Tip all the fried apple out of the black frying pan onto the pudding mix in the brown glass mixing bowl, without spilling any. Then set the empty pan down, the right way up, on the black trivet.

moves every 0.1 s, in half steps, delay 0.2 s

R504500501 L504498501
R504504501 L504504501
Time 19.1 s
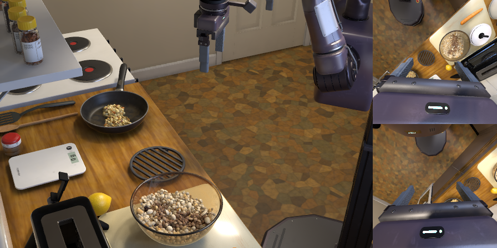C534 R567648642500600500464500407110e617608699 L515648544500600500464500407110e579606587

R504516501e496518501 L504516501e494520501
R502532502e496536501 L502530502e496538501
R502544502e492548501 L502544502e496546499
R502552502e481552507 L504552501e495544493
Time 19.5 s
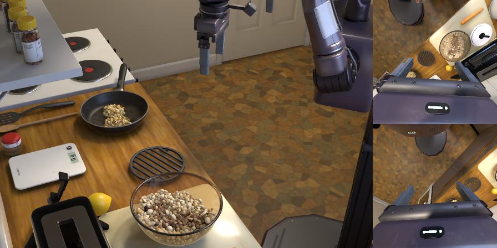C534 R568651642500600500464500407110e616610698 L515651544500600500464500407110e579607587

R504550501e485552506 L504548501e495544495
R504546501e492548503 L502544502e496546499
R504544501e496544501 L504542501e494546499
R504542501e496544501 L506540501e494546501
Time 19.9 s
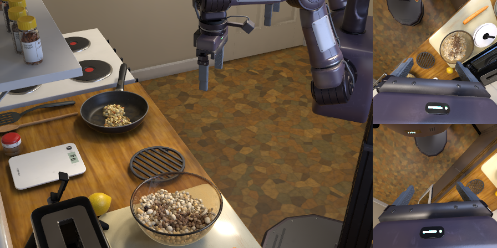C534 R567662642501600500464500407110e615621699 L515662544500600500464500407110e579617586

R504534501e511536492 L504532501e495546507
R504518501e511524494 L502518502e493534509
R504504501
hold
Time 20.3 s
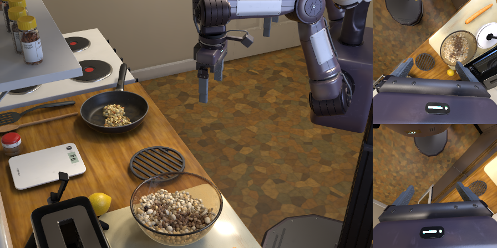C534 R567670642500600500464500407110e616630699 L515670544500600500464500407110e579627587

hold
L504500501
hold
L508500499497498496500
L515498492492496489500
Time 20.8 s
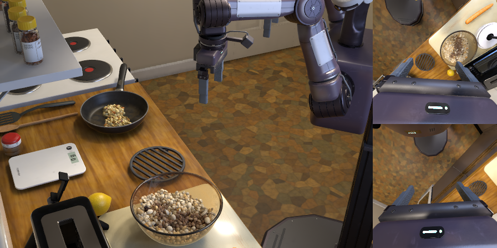C534 R567671642500600500464500407110e616631699 L515670544500600500464500407110e579629587

L520498487487492480500
L528498482482490474500
L529498480480490471500
L531498479480490471500
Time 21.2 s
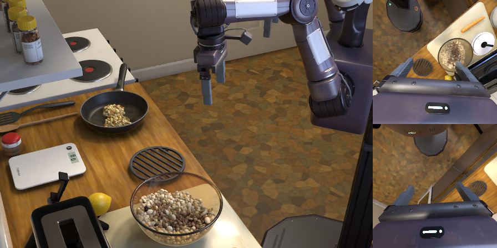C534 R568671642500600500464500407110e616631699 L518670542511599493468497405110e576631593

L533496479480488471500e457542540
L533494479479488469500e462540534
L532494481479488469500
L530496484480488471500
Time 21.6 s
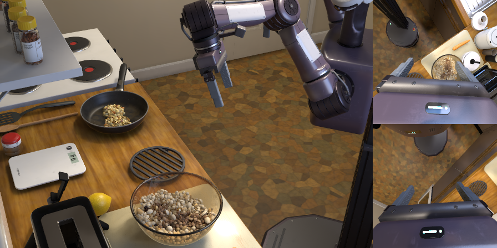C534 R567671642500600500464500407110e616631698 L524670537535592481475489404110e567639603

L526494486480490471500
L526494486479490469500
L526494486479488469500
L527492488480488471500
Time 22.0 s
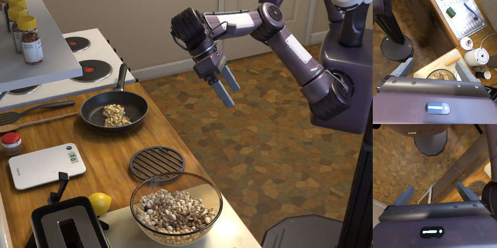C534 R567671642500600500464500407110e616631698 L530669533557577471479480404110e558650610

L525492490480490471500
L523492495479490469500
L522490499479488469500
L518490501482488470500
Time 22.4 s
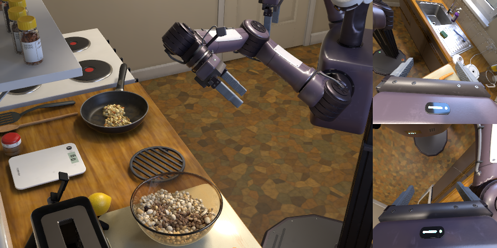C534 R567671642500600500464500407110e617631698 L535668530575557467482470407110e549664613

L515490504482488470500
L515490508479488469500
L514492512479488469500
L508492517482486470500
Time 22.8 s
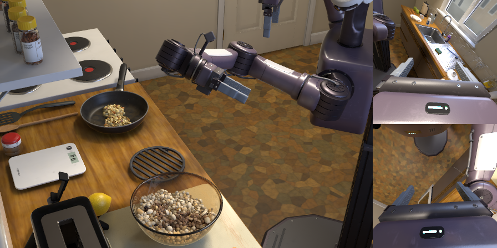C534 R567671642500600500464500407110e617631699 L538666531589532468482460410110e541682613

L507490521482486470500
L506490525480486471500
L503490532480484471500
L499492536482484472500
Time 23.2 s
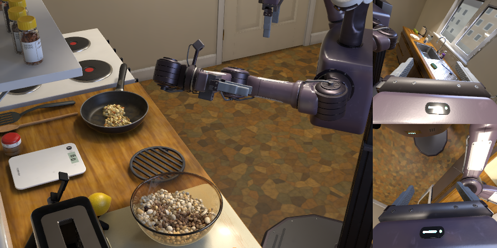C534 R567671642500600500464500407110e617631699 L539664534596506474480452415110e538701610

L498494541482482472500
L495494547482480472500
L491494552482480472500
L490494556480480475500
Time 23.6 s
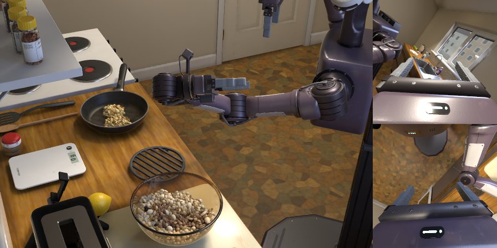C534 R567671642500600500464500407110e617631699 L538663543598482488480444420110e538721602

L488496560480478475500
L485500563480476477500e525558432
L481502565480476477500e526548428
L480504570480476477500
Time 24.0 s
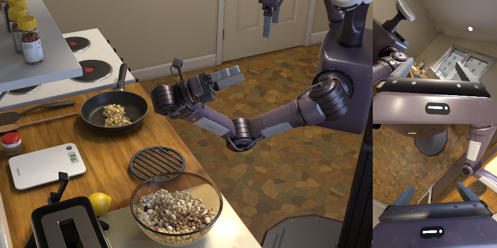C534 R567671642500600500464500407110e617631699 L535662555592462507480437425110e543738589

L478506570480476477500
L476508570481476478500
L476512570481476478500
L474514572481474478500
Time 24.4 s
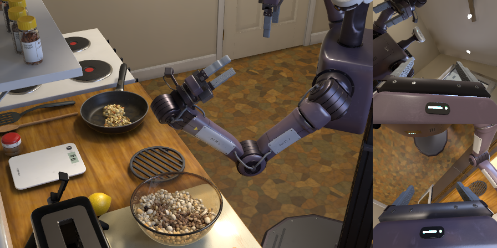C534 R567671642500600500464500407110e617631699 L529664570581449529481430431110e550747572

L472516571479474479500
L469518569479476479500
L467522569479476479500
L468524571479476479500
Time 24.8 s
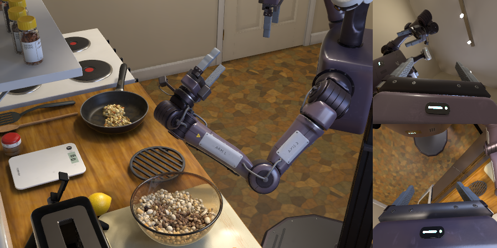C534 R567671642500600500464500407110e617631699 L522667585565443551481423439110e556746548

L465526570479474479500
L463528568479474479500
L461528568477474479500
L457530569477474479500
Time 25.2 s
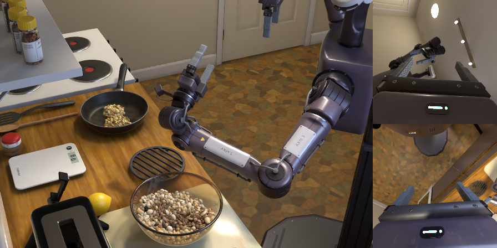C534 R567671642500600500464500407110e617631699 L514673600544444570478418447110e561730527

L455534569477474481500
L456536571477476481500
L454536571477476481500
L450538572475474481500
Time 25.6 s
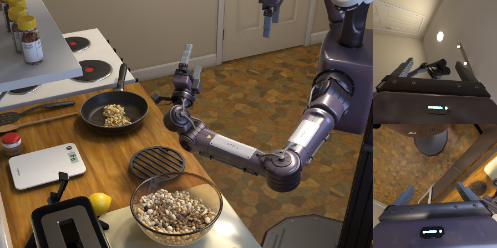C534 R567671642500600500464500407110e617631699 L504681615521451585475414457110e564716519

L448540572475474481500
L446542572475476481500
L446544572475476483500
L445544570475476483500e464502531
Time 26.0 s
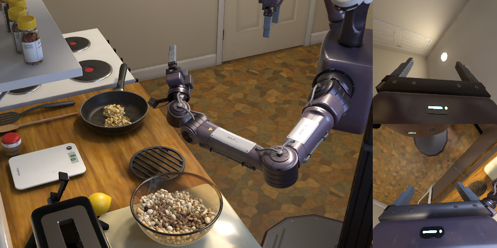C534 R567671642500600500464500407110e617631699 L491691630497466594469411467110e562713519

L447544568475476481500e464504533
L449544566475476481500e463506538
L450546564475476483500e462504542
L454544559477476483500
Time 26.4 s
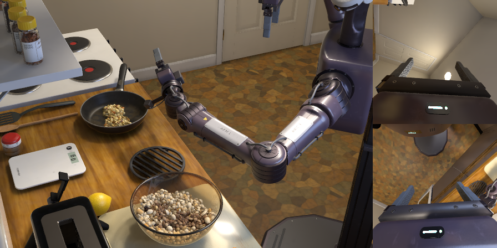C534 R567671642500600500464500407110e617631699 L478702644476485596462410477110e555714525

L458544557477474481489
L462544556477474481500
L465542551477476483478
L466544547477476481500
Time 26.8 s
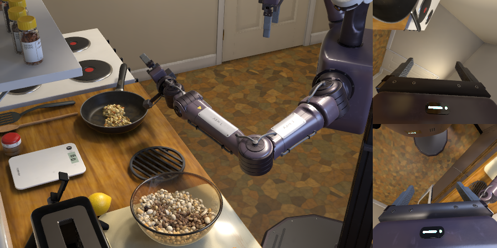C534 R567671642500600500464500407110e617631699 L467713655457506590454413484110e548715534

L468544545479474481467
L470544543479474481500
L471544540477474481483
L471542536477474483500
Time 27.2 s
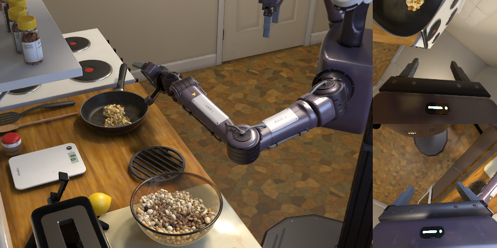C534 R567671642500600500464500407110e617631698 L458724665444527578444418489077e540715546

L471544536477474483489
L473546536479474481500
L478540531482476484500
L485530524484482488500
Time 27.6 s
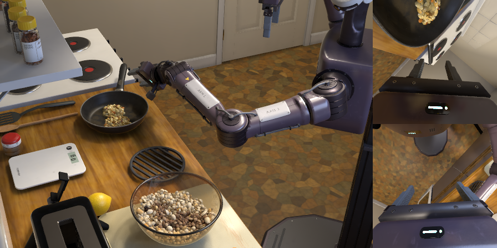C534 R567671642500600500464500407110e617631698 L451735673435547560435424490055e534713563

L492516513491488491500
hold
hold
L504498499
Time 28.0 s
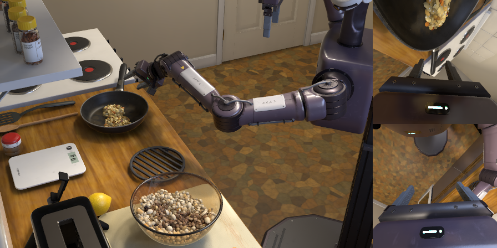C534 R567671642500600500464500407110e617631698 L447741677434558547430429489055e532710578

hold
hold
hold
L505496503
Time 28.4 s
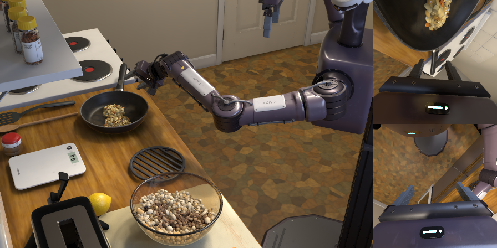C534 R567671642500600500464500407110e617631698 L448741677434558547430429489055e532710579

hold
hold
hold
L487510510500500500497
L473524520
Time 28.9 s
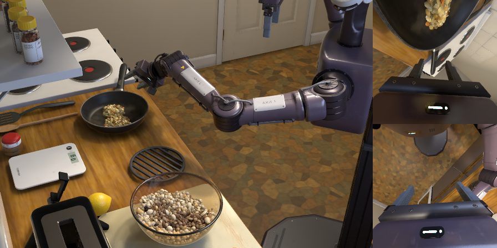C534 R567671642500600500464500407110e617631698 L448741678434558547430429489055e532710579

L464536527
L458540532
L462536530
L469530525498500502494
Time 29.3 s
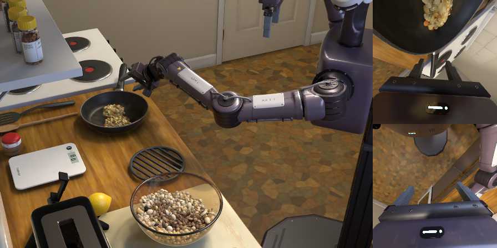C534 R567671642500600500464500407110e617631698 L442746681434558547430430489053e532711586

L478520517
L489512510
L498504502
hold
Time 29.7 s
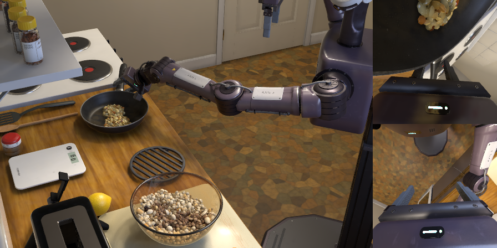C534 R567671642500600500464500407110e617631698 L434753687434558547430429490046e535709602

L504498497
L504498497500500500494
hold
hold
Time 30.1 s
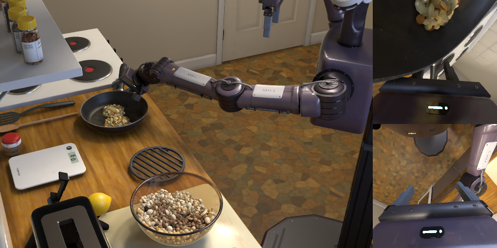C534 R568671642500600500464500407110e617631698 L433754688433558547430429489046e536709604

hold
L508498497500500500494
hold
L506498497500500500494
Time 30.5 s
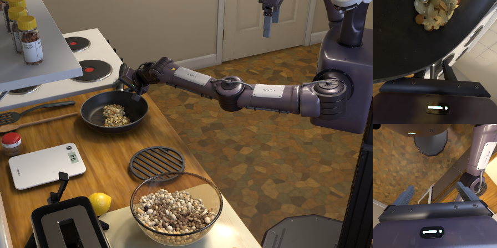C534 R567671642500600500464500407110e617631698 L433754688434558547430429489040e536709605

hold
L506500499500500500494
hold
L508500499500500500494
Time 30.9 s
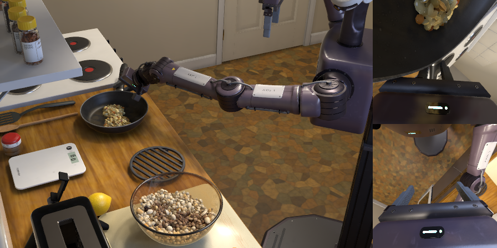C534 R568671642500600500464500407110e617631698 L433754688434558547430429489028e536709604

L514500500500506500500
L526500498500514498500
L540500496500524498500
L550500495502530498500
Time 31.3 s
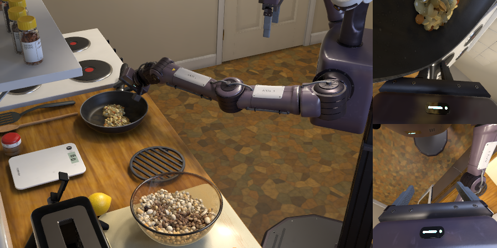C534 R567671642500600500464500407110e617631698 L434754688434558548431428491028e536709603

L553500490502532498500e488502445
L553500490500534498500
L551500487500534498500
L550500485500534498500
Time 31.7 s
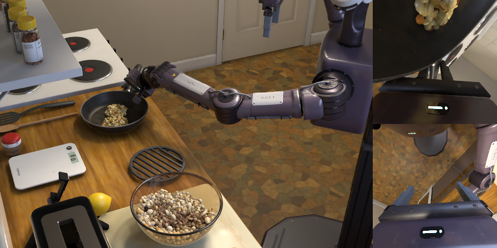C534 R568671642500600500464500407110e617631698 L442754687445557561430428505028e533711590

L548500481500532498500
L548500479499532496500
L545500475497532496500
L541500476497530496500
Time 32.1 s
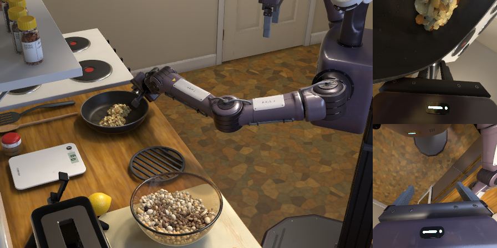C534 R567671642500600500464500407110e617631698 L453754684463557573435428523028e532712579

L532500481500524498500
L522500487500516498517
hold
hold
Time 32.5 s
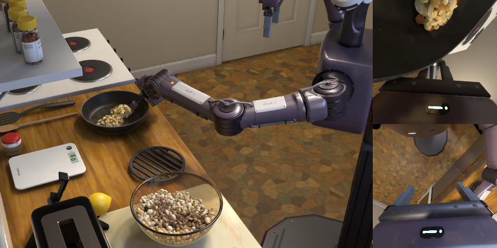C534 R567671642500600500464500407110e617631698 L461754679480557580441428537028e532710574

L504500499
hold
hold
L502496502498498500500
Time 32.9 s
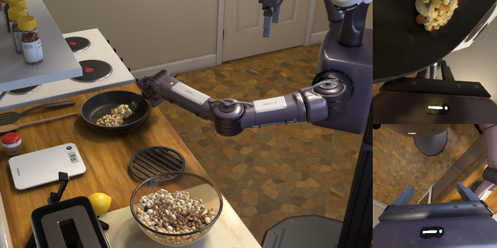C534 R567671642500600500464500407110e617631698 L462754678483558580442429539039e532710573

L500498502495492507500
L500498500492486513500
L500498498490478516500
L498498498490474518500
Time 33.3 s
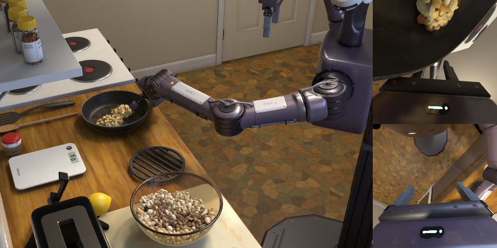C534 R567671642500600500464500407110e617631698 L461754678480559578442428539045e532710573

L498498498491474520500
L498498498489474520500
L498498498489472520500
L498498498491472520500
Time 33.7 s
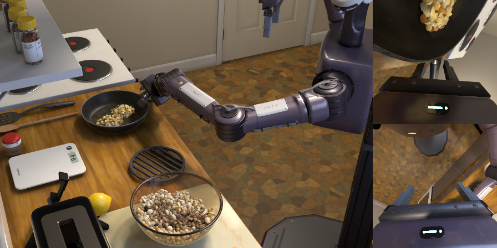C534 R568671642500600500464500407110e617631698 L461754677459560569445424534045e533712568

L498496498490472518500
L499498496490470518500
L499496496492470517500
L499498496492470517500
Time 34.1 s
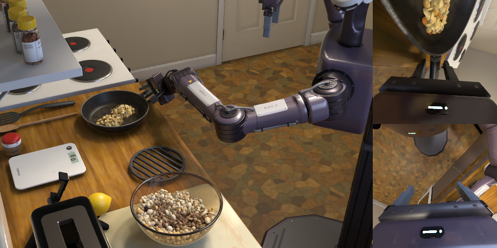C534 R567671642500600500464500407110e617631698 L459754677438558553449419530045e533713569

L497496496492470517500
L499496496492470515500
L499496496492468515500
L501496496492468515500
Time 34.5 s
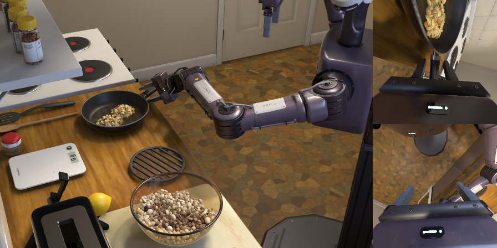C534 R567671642500600500464500407110e617631698 L459754676421551533454414523045e533714575

L501496494494468515500
L501496494494470513500
L501496496495476511500
L502496498497484507500
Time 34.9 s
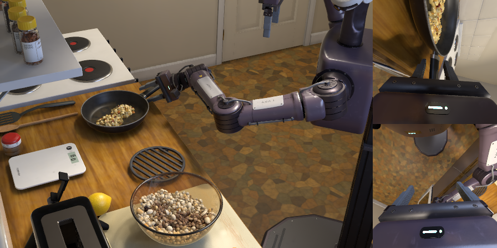C534 R567671642500600500464500407110e617631698 L458753675410543510459410517045e533716585

L504498497499492504500
hold
hold
hold
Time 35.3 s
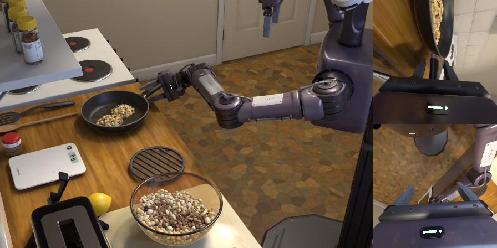C534 R568671642500600500464500407110e617631698 L458753674408538497462409515045e534717592

hold
hold
hold
L502496498
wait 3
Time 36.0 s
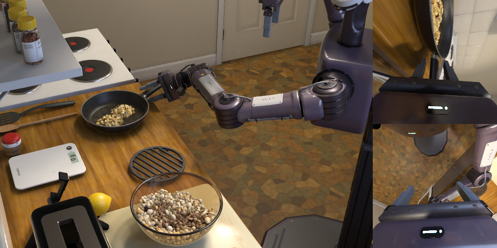C534 R568671642500600500464500407110e617631698 L458753674407538497462409515045e534717592

L502498500500500500460
L502498500500500500460
L502498500500500500460
hold
L504498499500500500468
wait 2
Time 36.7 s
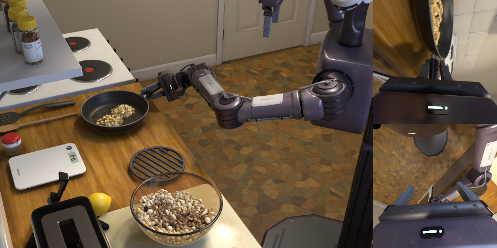C534 R567671642500600500464500407110e617631698 L458753674408538497462409515022e534717592

hold
hold
hold
R502496502 L502496500e501496510
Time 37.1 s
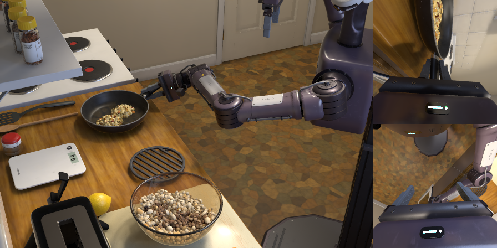C534 R567671642500600500464500407110e617631698 L458753674407537498463408514021e534716591

R504484501e496488501 L502484500e501484510
R504470499e496472501 L504468499e501472508
R504458499e494464501 L504456499e503464506
R504448499e494462503 L506448499e503462506
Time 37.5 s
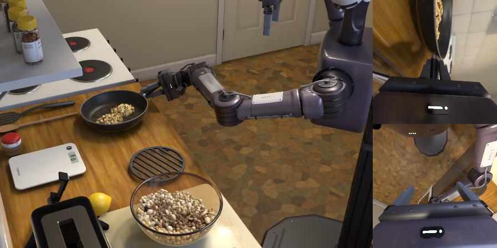C534 R567668642500600500464500407110e617630699 L458750674407536498464408514019e534715592

R504448499e494462503 L504442497e501456508
R506456499e494462501 L504446499e501456508
R504462499e494462499 L504450499495500505500e501456508
R504460499e494462501 L504452499493500507500e499454508
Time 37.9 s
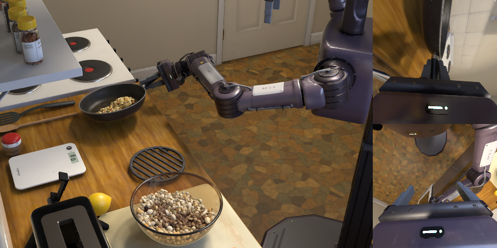C534 R567658642500600500464500407110e617621699 L458741674408540498460409513017e534707591

R504458499e494462501 L504454499e499452508
R504460501e494462501 L504454499497500507500e499452506
R504462501e492462501 L504454499497500507500e499454506
R506466499e492462499 L504460499e501454508
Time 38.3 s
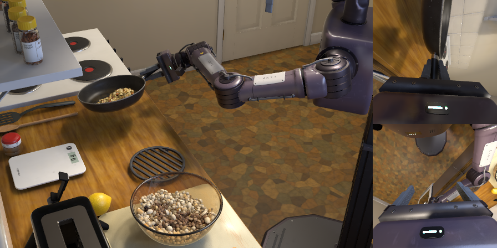C534 R567649642500600500464500407110e617612699 L458732674408539497461409514017e534698592

R504478499e492470497 L506474499e501464510
Le501484508
R504500499
hold
